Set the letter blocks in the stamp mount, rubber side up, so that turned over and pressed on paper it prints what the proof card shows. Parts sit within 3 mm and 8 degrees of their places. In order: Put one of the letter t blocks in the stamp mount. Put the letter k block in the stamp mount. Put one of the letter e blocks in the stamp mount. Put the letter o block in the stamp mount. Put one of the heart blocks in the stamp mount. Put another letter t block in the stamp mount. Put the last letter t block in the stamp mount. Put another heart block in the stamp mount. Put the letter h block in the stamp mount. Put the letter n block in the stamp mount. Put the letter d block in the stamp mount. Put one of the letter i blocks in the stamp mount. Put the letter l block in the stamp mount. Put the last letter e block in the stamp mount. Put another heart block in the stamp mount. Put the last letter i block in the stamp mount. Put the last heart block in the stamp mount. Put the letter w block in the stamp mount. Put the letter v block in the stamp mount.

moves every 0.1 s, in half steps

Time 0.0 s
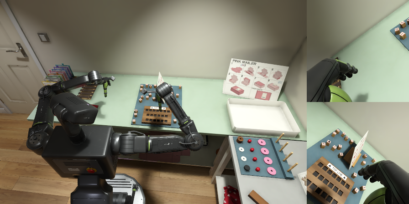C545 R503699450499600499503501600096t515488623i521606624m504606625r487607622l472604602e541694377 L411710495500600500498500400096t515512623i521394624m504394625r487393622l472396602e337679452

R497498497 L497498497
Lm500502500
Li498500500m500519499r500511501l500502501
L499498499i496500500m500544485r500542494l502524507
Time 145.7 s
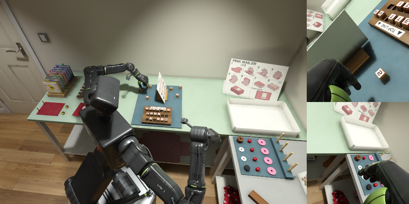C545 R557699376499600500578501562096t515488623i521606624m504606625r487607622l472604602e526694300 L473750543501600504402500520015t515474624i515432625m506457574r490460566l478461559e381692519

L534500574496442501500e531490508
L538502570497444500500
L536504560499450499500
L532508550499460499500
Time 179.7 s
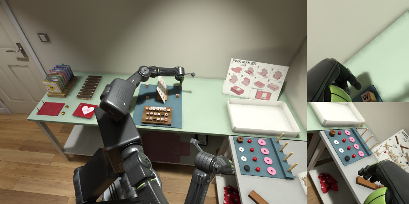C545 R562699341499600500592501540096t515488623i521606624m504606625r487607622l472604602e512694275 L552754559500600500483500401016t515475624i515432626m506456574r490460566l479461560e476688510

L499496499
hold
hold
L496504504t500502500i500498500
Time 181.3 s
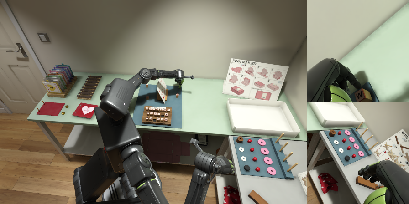C545 R562699341499600500592501540096t515488623i521606624m504606625r487607622l472604602e512694275 L551761560500600500483500401018t515477624i515430626m506456574r490460566l479461560e477693509

hold
hold
hold
Lt500494500i499506500
hold
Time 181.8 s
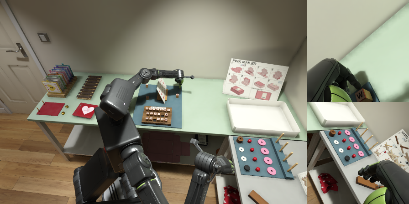C545 R562699341499600500592501540096t515488623i521606624m504606625r487607622l472604602e512694275 L551761560500600500483500401015t515474625i515433626m506456574r490460566l479461560e477693509

Li500506500
Lt500495500i501507500
Lt500496500i501507500
Lt500498500i500505500
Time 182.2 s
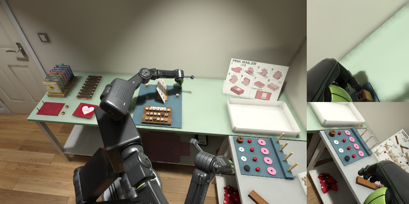C545 R562699341499600500592501540096t515488623i521606624m504606625r487607622l472604602e512694275 L551761560500600500483500401008t515470625i515438627m506456574r490460566l479461560e477693509

Lt501495498i501507497
Lt501489497i502511496m500500497r500499498l500500498
Lt502485495i503514494r500500497l501500497
Lt501485495m500500497
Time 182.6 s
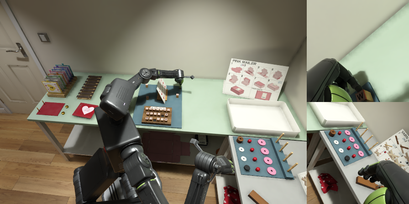C545 R562699341499600500592501540096t515488623i521606624m504606625r487607622l472604602e512694275 L551761560500600500483500401007t515470624i516440625m506456571r490460563l479461557e477693509

Lt501484495i502514495m500500497r500500497l501499497
Lm500500497r500500497
L497484500t501486496m500500497l500500498
L497462500t502485496m500500497r500500497l500500498
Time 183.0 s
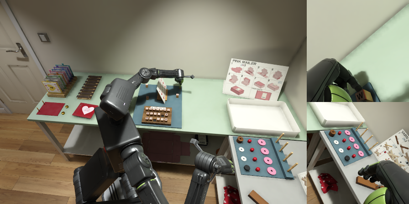C545 R562699341499600500592501540096t515488623i521606624m504606625r487607622l472604602e512694275 L551759560500600500483500401007t515469624i516440625m506456568r490460560l479460555e477692509

L490444487
L478438462499500499500m500500497r500499497l500499498e459448525
L462448433497498497500e442444531
L449468409496498499500m500500497l500499498e438458529
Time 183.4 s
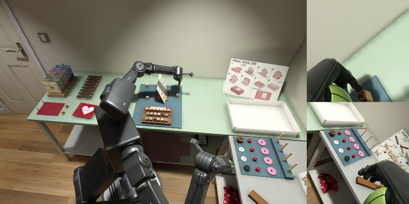C545 R562699341499600500592501540096t515488623i521606624m504606625r487607622l472604602e512694275 L546747550502600499484499401006t515469624i516439625m506456565r490459557l479459552e468682514

L443484395496498499500r499499499e440472525
L442490391496498499500e448480519
L442492388496498499500e459484513
L442492388494498497500m500499499r500499499l500499499e469488509
